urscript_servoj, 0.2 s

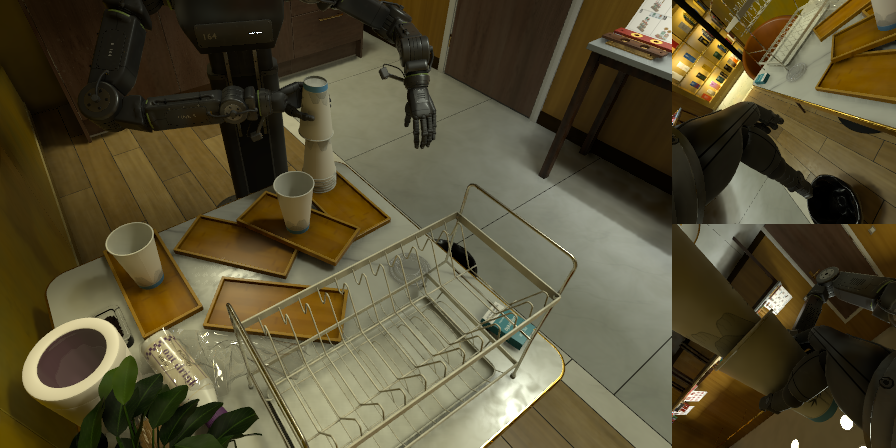R joints 51 25 -85 114 54 -3 -91, 382 176 982, 65 76 0, -76 65 0, 61, tips 13 -1 104, 18 72 105, 3 73 105, -10 71 102, -23 73 92. L joints -33 53 31 124 53 -64 12, 383 420 882, 0 0 -100, -100 0 0, 81, tips 13 10 103, 18 -89 104, 3 -89 105, -11 -90 102, -24 -88 86. Torso joints 719. Base. Camera 1270 38 1509, -69 14 -71, 20 98 0
servoj([0.8915, 0.4300, -1.4830, 1.9818, 0.9410, -0.0508, -1.5891]) # right
rq_move(63) # right
set_thumb([0.013, -0.001, 0.104]) # right
set_index([0.018, 0.072, 0.105]) # right
set_middle([0.003, 0.073, 0.105]) # right
set_ring([-0.010, 0.071, 0.102]) # right
set_little([-0.023, 0.073, 0.092]) # right
servoj([-0.5755, 0.9240, 0.5396, 2.1705, 0.9218, -1.1232, 0.2173]) # left
rq_move(0) # left
set_thumb([0.013, 0.010, 0.103]) # left
set_index([0.018, -0.089, 0.104]) # left
set_middle([0.003, -0.089, 0.105]) # left
set_ring([-0.011, -0.090, 0.102]) # left
set_little([-0.024, -0.088, 0.086]) # left
set_torso([0.719])
set_base([0.000, 0.000, 0.0000])

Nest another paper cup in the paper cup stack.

servoj([0.9091, 0.4119, -1.6368, 1.8556, 0.9069, 0.1270, -1.5904]) # right
rq_move(71) # right
set_thumb([0.013, 0.001, 0.104]) # right
set_index([0.018, 0.071, 0.105]) # right
set_middle([0.003, 0.072, 0.105]) # right
set_ring([-0.011, 0.071, 0.102]) # right
set_base([0.000, 0.000, 0.0001])
